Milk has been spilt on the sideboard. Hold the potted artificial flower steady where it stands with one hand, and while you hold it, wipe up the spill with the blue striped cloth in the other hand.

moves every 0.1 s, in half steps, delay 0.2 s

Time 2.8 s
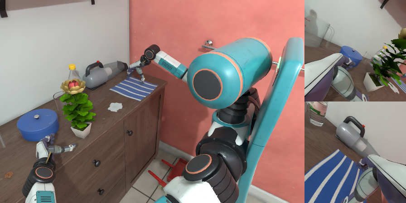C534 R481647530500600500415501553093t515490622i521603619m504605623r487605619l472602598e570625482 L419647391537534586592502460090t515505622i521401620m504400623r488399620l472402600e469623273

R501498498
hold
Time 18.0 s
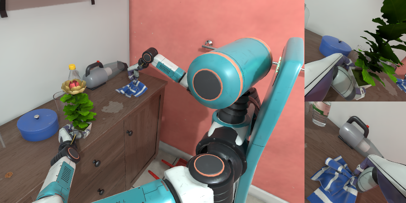C534 R479652530500600499415500553000t516541622i521553620m503548623r488547620l473548606e568629480 L428652417537534586592502460054t515490623i521419623m505423624r488427620l472426608e457613292

R508520512
R503510503
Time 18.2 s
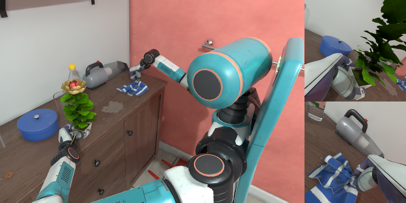C534 R481656533500600499415500553000t516541622i521553620m503548623r488547620l473548606e568630480 L428652417537534586592502460054t515490623i521419623m505423624r488427620l472426608e457613292

hold
hold
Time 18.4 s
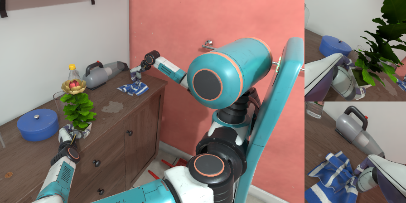C534 R481657534500600500415500553000t516541622i521553620m503548623r488547620l473548606e568630480 L428652417537534586591502460054t515490623i521419623m505423624r488427620l472426608e457613292

Rt505534479i498481491m502490494r499502500l500502501 Lt500496499i500504500m500503499r500501500
Rt502516491i499495498m501503498r499510501l498508502 Lt500501500i500501500m500501500r500501500
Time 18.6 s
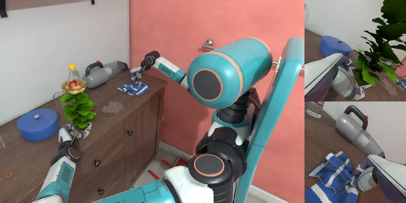C534 R481657534500600500415500553000t516541622i521553620m503548623r488547620l473548606e568630480 L428652417537534586591502460054t515490623i521419623m505423624r488427620l472426608e457613292

Rt499493499i500510502m500515500r499520501l499518502 Li500499500m500499500r500499500l500499500
Rt498484500i500517502m499517500r500518500l499519502
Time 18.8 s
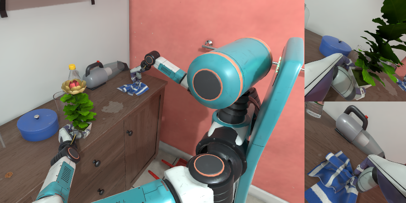C534 R481657534500600500415500553000t516541622i522553621m505550623r487550620l472551606e568630480 L428652417537534586591502460055t516490623i521419623m504423623r488427620l472426608e457613292

Rt499480501i500517502m500514500r501511499l501514500 Lt500501500i500499500m500498500r500498500l500498500
Rt499487501i500510501m500510500r501506499l501507500 Li500499500r500498500l500498500
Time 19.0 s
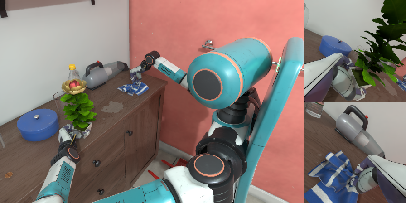C534 R481657534500600500415500553010t515536621i521561622m504561623r487564621l471564608e568630480 L428652417537534586591502460057t516491623i521418623m504422624r488426620l472425608e457613292

Rt500496500i500502500l501504500 Lt500505499i500495500m500495500r500495500l500495499
Rm500502500 Lt500505499i500492500m500490500r500489500l500491498
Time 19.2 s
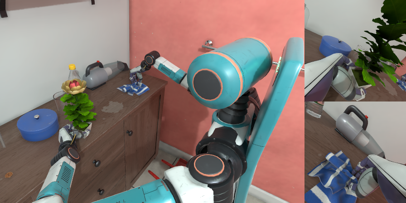C534 R481657534500600500415500553030t515525622i521571623m504568623r487568620l472570608e568630480 L428652417537534586591502460058t515492623i521417623m504421624r488425620l472424608e457613292

Lt500506499i500491499m500488499r500484500l500487497
Lt500506499i500491498m500488499r500485500l500486495
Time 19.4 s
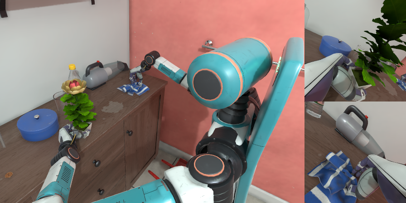C534 R481657534500600500415500553031t515524622i521570623m504570623r488570620l472572608e568630480 L428652417537534586591502460066t516496622i521413623m504416624r488420620l472420607e457613292

Lt500503500i500495499r500490499
Li500498500l500494498
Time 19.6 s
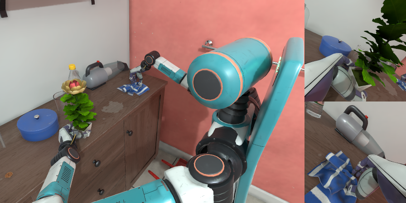C534 R481657534500600500415500553030t515525622i521570623m504570623r488570620l472572608e568630480 L428652417537534586591502460076t515499622i521407622m504408623r488409620l472411604e457613292

R500494500t500496500i500504500m500504500r500505500l500504499 L500498494t500502500i500498499m500497500r500496500l500496498
R500486500t500493500i500508500m500508500r500508500l500508499 L496498486t500505500i500496499m500495500r500495500l499495498
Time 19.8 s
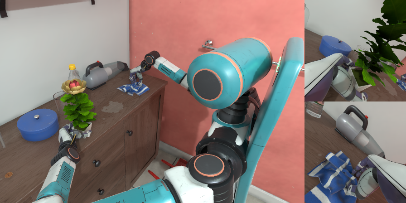C534 R481657534500600500415500553030t515525622i521570623m504570623r488570620l472572608e568630480 L428652417537534586591502460081t515500622i521405622m504405623r487405619l472406602e457613292

R501470498t500490500i500511500m500511500r500511500l500509499 L491498474r500495500
R505452497t500489500i500511500m500511500r500511500l500509498 L485496456l500498499
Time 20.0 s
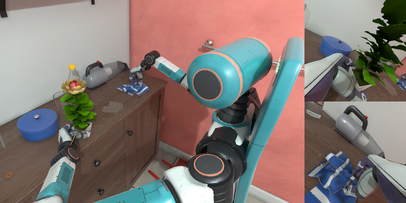C534 R481656534500600500415500553037t515522622i521573623m504574623r488574620l472576608e568630480 L428652415537534586591502460084t515502622i521403621m504403623r487402619l472404601e458614291

R511432493t500488500i500511500m500511500r500511500l500508498 L479490435
R520414488t500488501i500510500m500511500r500511499l500508497 L475482416
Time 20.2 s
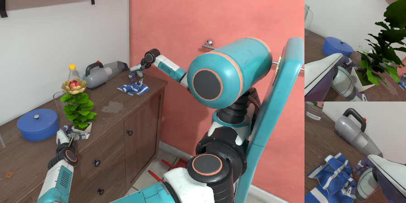C534 R481651534500600500415500553051t515515622i521581623m504581623r488581620l472582606e568628480 L426652411537534586591502460089t515505622i521401621m504400623r487400619l472402600e461619286

R528406482t500489501i500511499m500511500r500511499l500508497 L475472408
R538408477t500492500l500508497e525468516 L480462409
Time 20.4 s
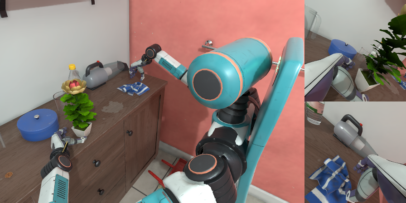C534 R483642533500600500415500553065t515508622i521588623m504588623r488588620l472587605e569625482 L423651402537535586592502460090t515505622i521401621m504400623r487399619l472402600e466624279

R543418474r500504500e534470516 L485456419
R545434472e531480510 L490452431
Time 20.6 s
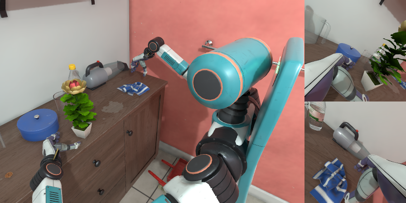C534 R487631530500600500415500553078t515502622i522594622m504594623r487595619l472592603e572621483 L421647391537535586592502460090t515505622i521401621m504400623r487399619l472402600e470624272

R538450477 L494458448
R526470485 L499470467
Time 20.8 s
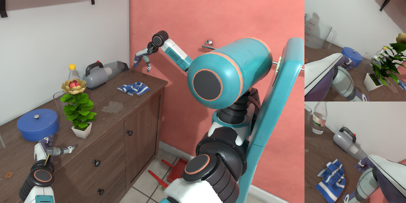C534 R492624527500600500415500553080t515500622i522595622m504595623r487596619l472594602e576619485 L420641383537534586592502460090t515505622i521401621m504400623r487399619l472402600e473621267

R514486493 L499484486
R504494495 L501494496
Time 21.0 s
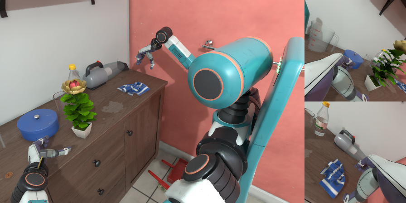C534 R495620525500600500415500553080t515500622i522595622m504595623r487596619l472594602e578618485 L419638379537534586592502460090t515505622i521401621m504400623r487399619l472402600e474619264

hold
hold
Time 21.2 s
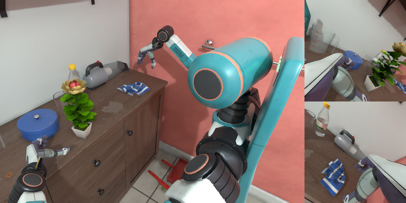C534 R496620525500600500415500553080t515500622i522595622m504595623r487596619l472595602e578618485 L420637379537534586591502460090t515505622i521401621m504400623r487399619l472402600e475618264

hold
hold
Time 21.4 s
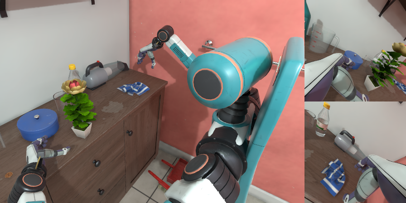C534 R496620525500600500415500553080t515500622i522595622m504595623r487596619l472595602e578618485 L420637379537534586591502460090t515505622i521401621m504400623r487399619l472402600e475618264

hold
hold
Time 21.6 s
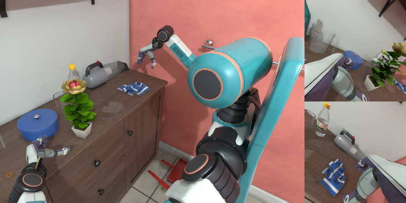C534 R496620525500600500415500553080t515500622i522595622m504595623r487596619l472595602e578618485 L420637379537534586591502460090t515505622i521401621m504400623r487399619l472402600e475618264

hold
hold
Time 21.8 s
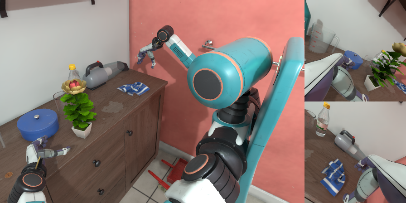C534 R496620525500600500415500553080t515500622i522595622m504595623r487596619l472595602e578618485 L420637379537534586591502460090t515505622i521401621m504400623r487399619l472402600e475618264

hold
hold
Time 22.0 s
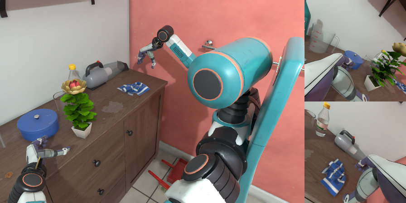C534 R496620525500600500415500553080t515500622i522595622m504595623r487596619l472595602e578618485 L420637379537534586591502460090t515505622i521401621m504400623r487399619l472402600e475618264

hold
hold
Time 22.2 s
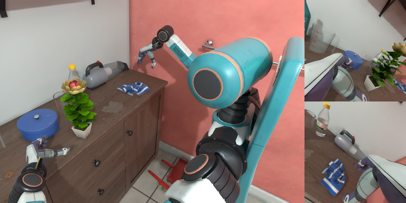C534 R496620525500600500415500553080t515500622i522595622m504595623r487596619l472595602e578618485 L420637379537534586591502460090t515505622i521401621m504400623r487399619l472402600e475618264

hold
hold
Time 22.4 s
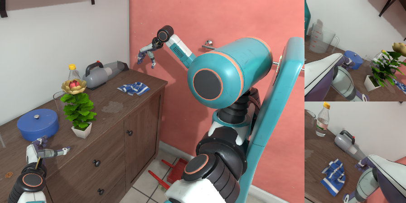C534 R496620525500600500415500553080t515500622i522595622m504595623r487596619l472595602e578618485 L420637379537534586591502460090t515505622i521401621m504400623r487399619l472402600e475618264

hold
hold
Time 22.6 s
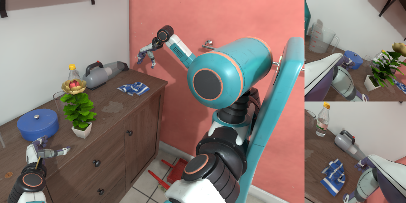C534 R496620525500600500415500553080t515500622i522595622m504595623r487596619l472595602e578618485 L420637379537534586591502460090t515505622i521401621m504400623r487399619l472402600e475618264

done
